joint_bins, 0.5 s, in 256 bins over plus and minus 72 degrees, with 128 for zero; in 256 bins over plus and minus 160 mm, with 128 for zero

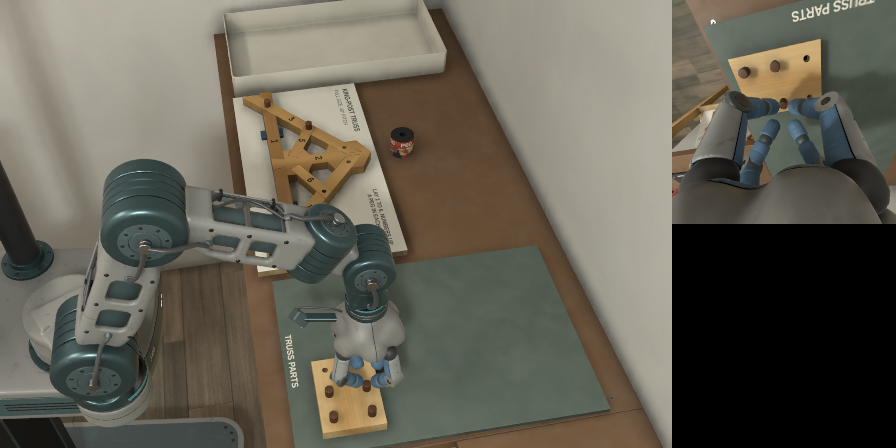R joints 56 -63 17 107 0 55 -35, 524 -94 83, 2 0 -100, 75 66 1, 24, tips 0 -22 157, 21 0 157, 0 22 158, -21 0 157. Torso joints 584. Base. Camera 472 -750 1115, 1 68 -73, 100 -3 -2

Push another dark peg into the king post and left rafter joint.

127 129 130 127 128 128 128 39 128 128 128 128 128 128 128 128 128 128 128 128 128 128 128 128
